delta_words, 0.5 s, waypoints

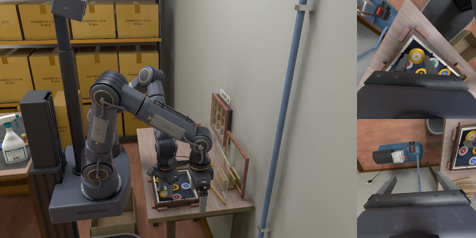R 75 674 800, 0 100 0, -18 0 98, 110. L -45 829 1019, 0 100 0, -71 0 70, 42. Base. Camera 876, 1 43 90, 100 -1 0

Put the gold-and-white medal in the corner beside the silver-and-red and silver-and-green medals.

R right 0 tipaway 0 L left 1 down 7 close 9
